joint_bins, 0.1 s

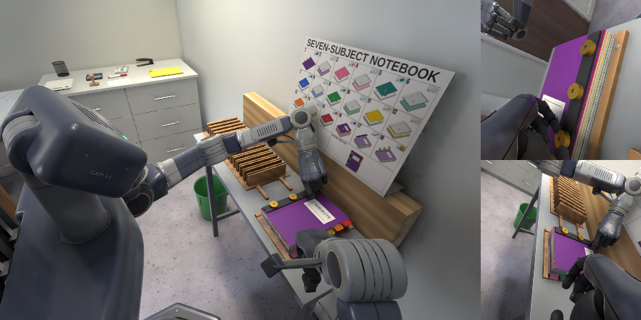R joints 53 84 -43 113 104 -99 1, 368 -147 115, 0 0 -100, 46 89 0, 19, tips 17 24 106, 17 70 108, 6 44 74, -10 41 66, -21 39 60. L joints 18 89 -61 44 108 -96 -100, 597 66 47, 28 -20 -94, 58 82 0, 9, tips 16 -29 107, 18 -63 108, 6 -44 64, -9 -40 58, -21 -40 52. Torso joints 337. Base. Camera 133 -320 594, 37 71 -60, 88 -47 -1

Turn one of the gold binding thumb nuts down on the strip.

128 128 128 128 128 128 128 49 128 128 128 128 128 128 128 128 128 128 128 128 128 128 128 128 128 128 128 128 128 128 0 128 131 130 127 123 131 128 128 128 129 128 128 128 128 128 128 128 128 128
